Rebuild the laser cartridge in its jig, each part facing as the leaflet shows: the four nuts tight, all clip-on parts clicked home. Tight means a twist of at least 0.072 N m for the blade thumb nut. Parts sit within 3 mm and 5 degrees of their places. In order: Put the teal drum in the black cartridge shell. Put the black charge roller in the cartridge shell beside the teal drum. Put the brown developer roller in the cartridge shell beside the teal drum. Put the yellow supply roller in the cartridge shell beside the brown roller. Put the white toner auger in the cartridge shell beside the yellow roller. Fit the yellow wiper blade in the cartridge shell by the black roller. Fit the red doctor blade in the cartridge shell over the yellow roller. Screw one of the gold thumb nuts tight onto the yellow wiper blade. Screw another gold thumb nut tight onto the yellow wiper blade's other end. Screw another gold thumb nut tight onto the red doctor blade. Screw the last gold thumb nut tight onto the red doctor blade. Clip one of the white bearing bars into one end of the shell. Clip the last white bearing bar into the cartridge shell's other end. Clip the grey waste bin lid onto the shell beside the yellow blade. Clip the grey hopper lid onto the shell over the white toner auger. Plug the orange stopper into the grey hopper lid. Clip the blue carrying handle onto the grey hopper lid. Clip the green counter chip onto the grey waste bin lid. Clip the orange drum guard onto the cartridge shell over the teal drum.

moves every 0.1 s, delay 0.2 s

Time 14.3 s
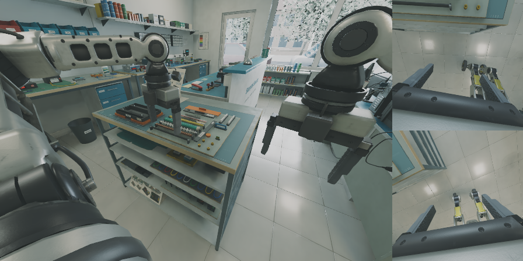C530 R546555302500600500575500434110e586512244 L469558347500600500575500434110e405507314 E541532

hold
E491501
E470502
E438505
E405507
E378510
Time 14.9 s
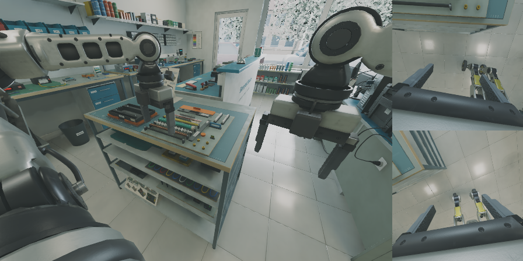C531 R537555307500600500582500443110e584512253 L456558344500600500582500443110e396507304 E535532

E360511
E355511
E361511
E380509
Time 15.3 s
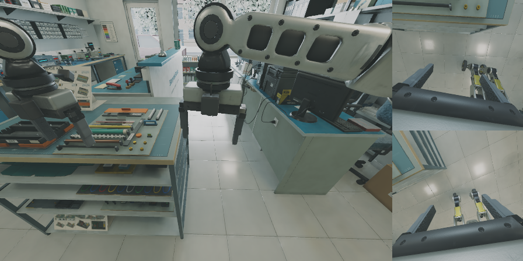C533 R488554318500600500600500495110e556511298 L400557306500600500600500495110e370506240 E503535

E409507
E444504
hold
hold
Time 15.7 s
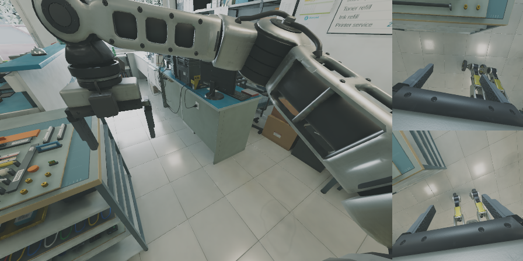C535 R449553307500600500592500539110e520510318 L376556258500600500592500539110e377505185 E477537

hold
hold
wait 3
B500500504
B500500511
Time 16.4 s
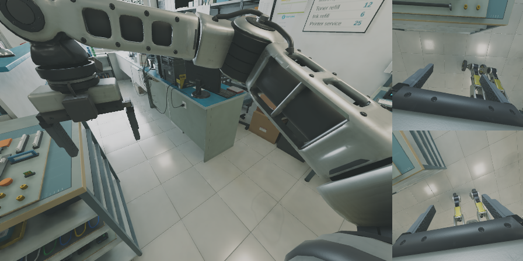C536 R446553305500600500591500542110e516510319 L375556253500600500591500542110e379505181 E475537

B500500519
B500500527
L500500499 B500500535
B500500543
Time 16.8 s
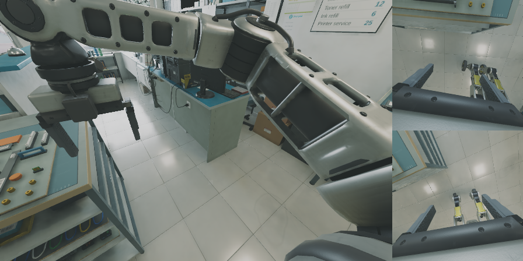C536 R446553305500600500591500542110e516510319 L375556253500600500591500542110e379505181 E475537

R499500499 B500500550
B500500556
L499500499 B500500562
B500500568
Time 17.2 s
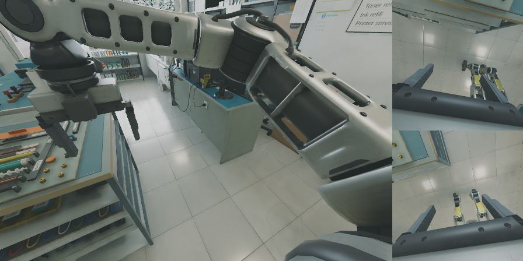C536 R446553305500600500591500542110e516510319 L375556253500600500591500542110e379506181 E475537

B500500572
B500500575
B500500578
B500500581
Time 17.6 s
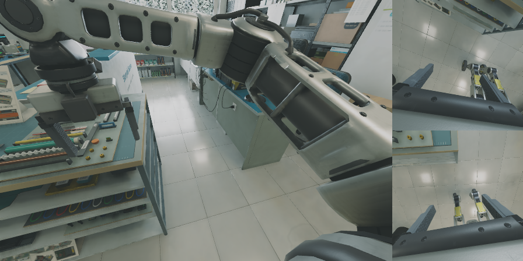C536 R446553305500600500591500542110e516510319 L374556253500600500591500542110e379506181 E475537

B500500582
B500500582
B500500582
B500500581
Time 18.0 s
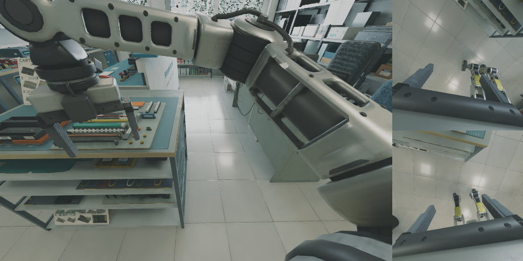C536 R446553305500600500591500542110e516510319 L374556253500600500591500542110e379506181 E475537

B500500578
B500500575
R500500500 B500500571
B500500567
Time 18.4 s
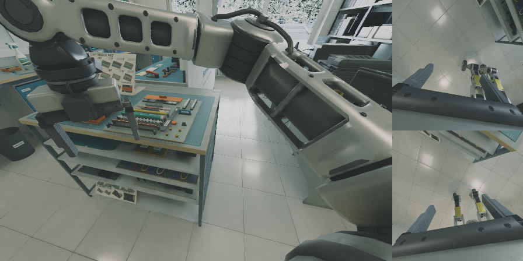C536 R446553305500600500591500542110e516510319 L374556253500600500591500542110e379506181 E475537

B500500562
B500500556
B500500549
B500500542
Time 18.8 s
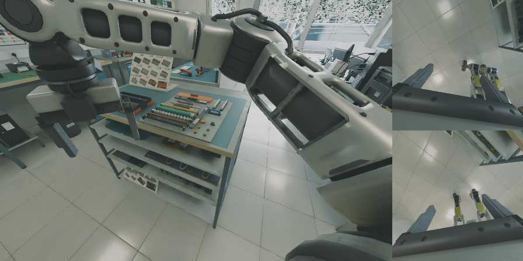C536 R446553305500600500591500542110e516510319 L374556253500600500591500542110e379506181 E475537

L501500501 B500500534
B500500526
R501500501 B500500518
B500500510
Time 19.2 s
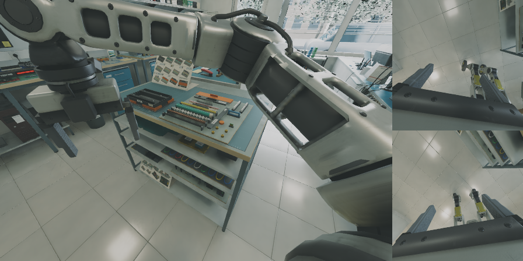C536 R446553305500600500591500542110e516510319 L375556253500600500591500542110e379506181 E475537

L500500501 B502500505
B508500506
B518500512
B528501520
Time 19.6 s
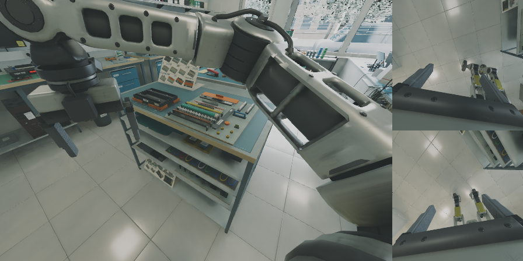C535 R446553305500600500591500542110e516510319 L375556253500600500591500542110e379505182 E475537

L499501501 B538501527
B546501532
B553501537
B559502541
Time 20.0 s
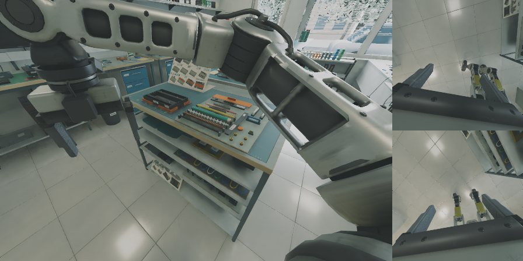C535 R446553305500600500591500542110e516510319 L375556253500600500591500542110e379506181 E475537

R499500500 B563503545
L499501500 B566503547
B568503548
B568503548
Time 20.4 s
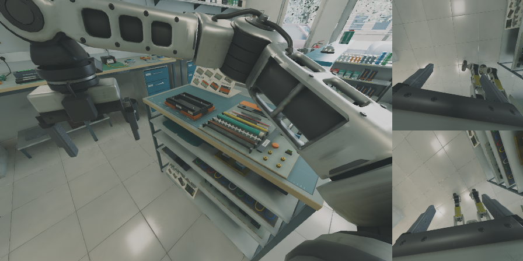C536 R446553305500600500591500542110e516510319 L375556253500600500591500542110e379506181 E475537

B566503547
B562503544
B558503541
B552502537
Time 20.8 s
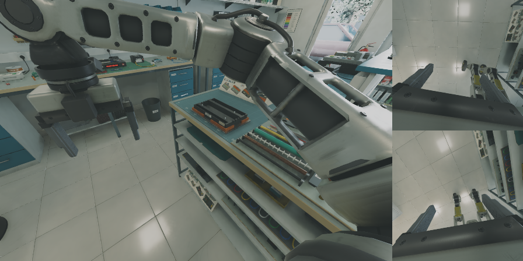C536 R446553305500600500591500542110e516510318 L375556253500600500591500542110e379506181 E475537

B545501532
B537501526
B528500520
B518500513
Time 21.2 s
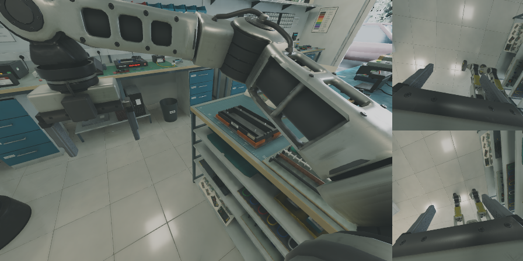C536 R446553305500600500591500542110e516510318 L375556253500600500591500542110e379506181 E475537

L501499500 B508500506
B508500497
R501500499 B520500487
B537499478
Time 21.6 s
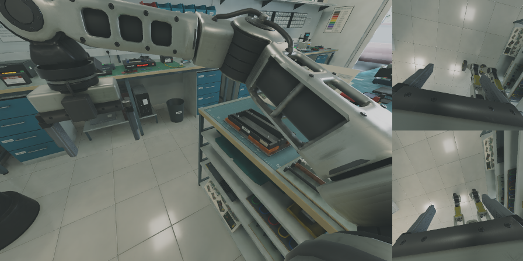C535 R446553305500600500591500542110e516510319 L375556253500600500591500542110e379505182 E475537

R499502505 B548499472
B550499471
B544499475
B531499482
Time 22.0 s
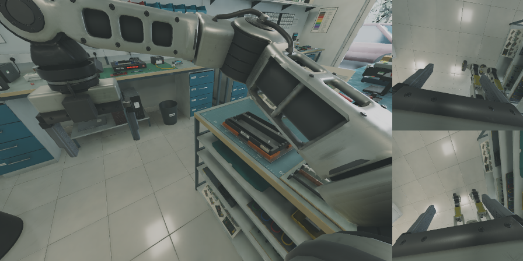C536 R446553305500600500591500542110e517510318 L375556253500600500591500542110e379505181 E475537

B514500491
hold
hold
hold
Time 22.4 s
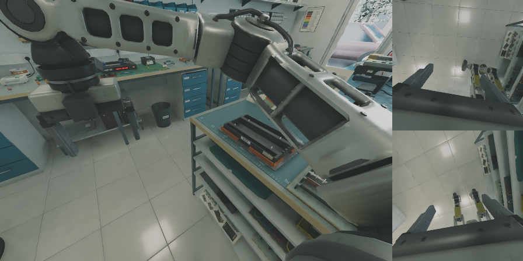C536 R446553305500600500591500542110e516510318 L375556253500600500591500542110e379505181 E475537

hold
hold
hold
hold
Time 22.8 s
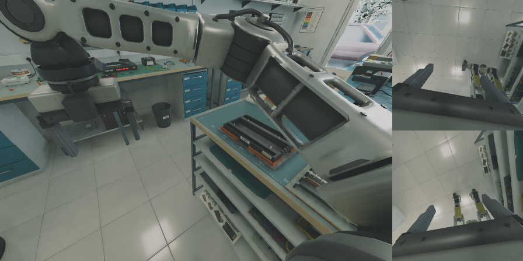C536 R446553305500600500591500542110e516510319 L375556253500600500591500542110e379505181 E475537

B505500496
B515500489
B526500481
B537499474
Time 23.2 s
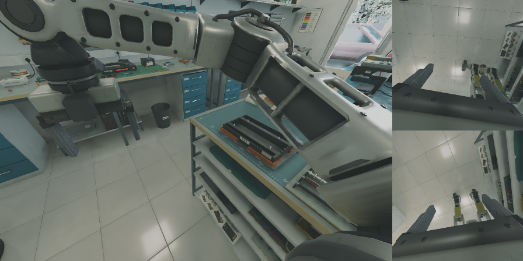C535 R446552305500600500591500542110e516510319 L375556253500600501591500542110e379505182 E475537

R500501502 B547498467
L500500502 B554498462
B560498458
B564498455
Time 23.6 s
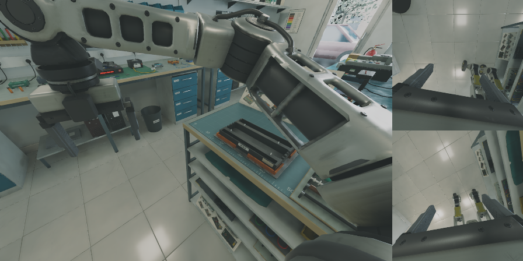C535 R446553305500600500591500542110e516510319 L375556253500600500591500542110e379505182 E475537

B566497453
B565497453
B563497454
B559497457
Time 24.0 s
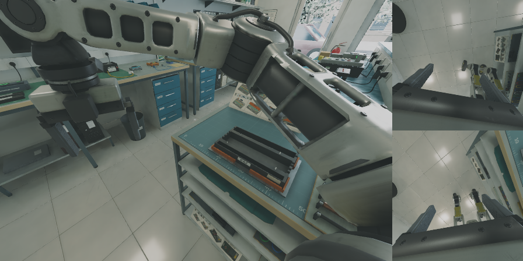C536 R447553305500600500591500542110e517510319 L375556254500600500591500542110e379505182 E475537

B553498462
B546499468
B536499474
B526499481
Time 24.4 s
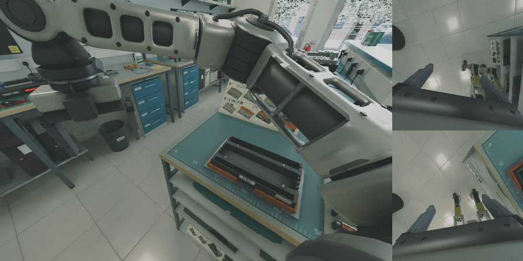C536 R447553305500600500591500542110e517510318 L375556253500600500591500542110e379505181 E475537

B515500489
R500499498 L501499498 B505500494
L500500497 B499500491
B499500481
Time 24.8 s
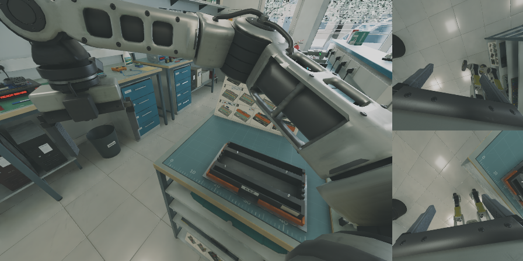C536 R446553305500600500591500542110e517510318 L375556253500600500591500542110e379505181 E475537

R501500501 L501500501 B500500469
B500500458
L500500501 B500500448
B500500439
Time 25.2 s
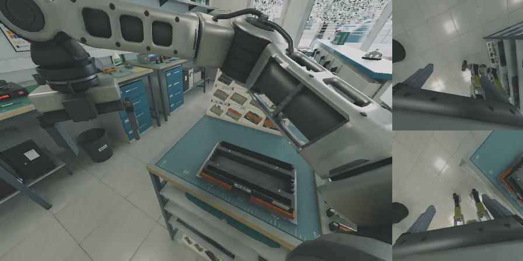C536 R446553305500600500591500542110e517510319 L375556253500600500591500542110e379505181 E475537

R501500500 L500500501 B499500432
B499500428
B499500424
B499501422
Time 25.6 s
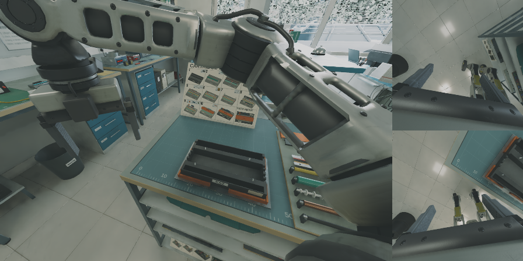C536 R447553305500600500591500542110e517510319 L375556254500600500591500542110e379505182 E475537

R500500501 L500500501 B499501423
B499500425
B500500429
B500500434
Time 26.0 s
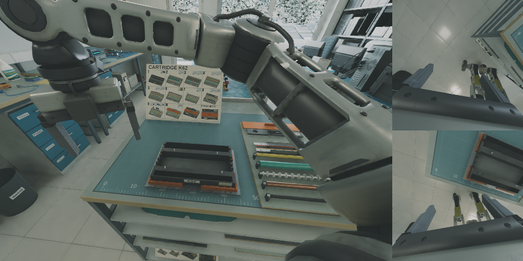C536 R447553306500600500591500542110e517510319 L375556254500600500591500542110e379505182 E475537

L500500499 B499500442
B499500450
R500500499 B500500460
B500500471
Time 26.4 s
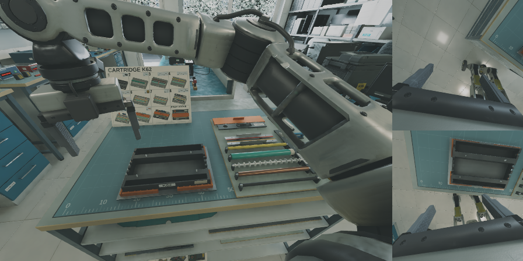C536 R447553306500600500591500542110e517510319 L375556254500600500591500542110e379505182 E475537

B500500482
R499500499 L499500499
L499500498
hold
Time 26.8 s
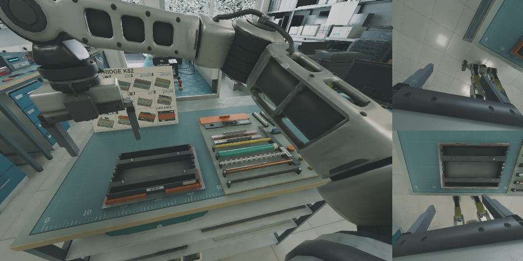C536 R446553305500600500591500542110e516510319 L375556254500600500591500542110e379505182 E475537

hold
hold
R510501506500507500500
R521502512501514500500
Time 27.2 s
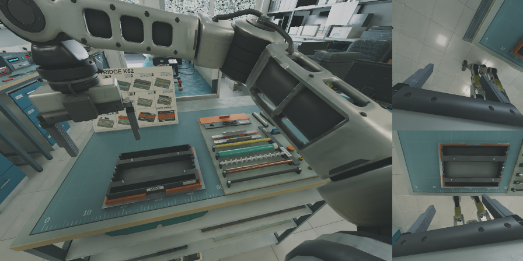C536 R446553305500600500591500542110e516510319 L374556253500600500591500542110e379505181 E475537

R533503518501521501500
R540503522501527501500
R544503525502530500500
R546504526502530499500e546498504
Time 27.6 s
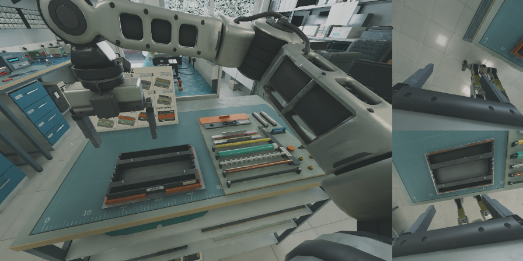C536 R459554313499600502599501513110e530510323 L375556253500600500591500542110e379505181 E475537

R547504525501530499500
R546503525501531499500
R546503526502531499500
R547504526502531499500
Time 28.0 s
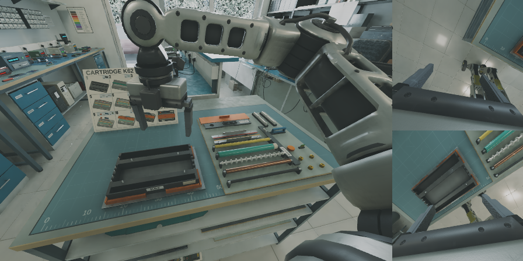C536 R480555324501600504594500467110e550511324 L374556253500600500591500542110e379505181 E475537

R547504525501531498500
R547504525501530498500e536503490
R547504526502530498500
R546503525502530498500
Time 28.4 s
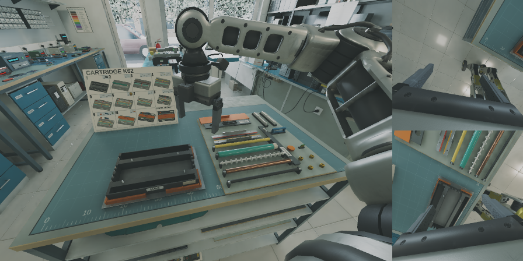C536 R500557335505600505569500428110e568513321 L374556253500600500591500542110e379505181 E475537

R544504523501529498500
R539503521500526499500
R531503516500520499500
R521502511501514498500
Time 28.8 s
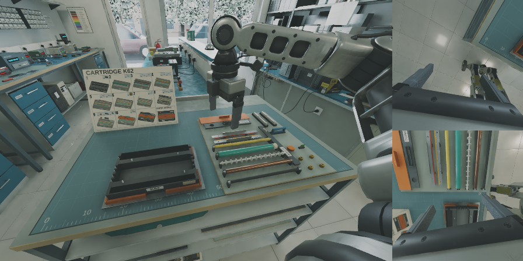C536 R519559345509600503532500405110e580517316 L375556253500600500591500542110e379505181 E475537

R511501506501507499500
R503500502500502500500
hold
hold
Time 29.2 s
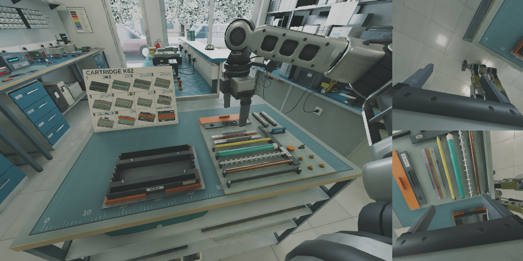C536 R525559348510599502519500402110e583518315 L375556253500600500591500542110e379505181 E475537

hold
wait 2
R500502500500492500497
R501505500500483500491
R503508500500476501500e507502496
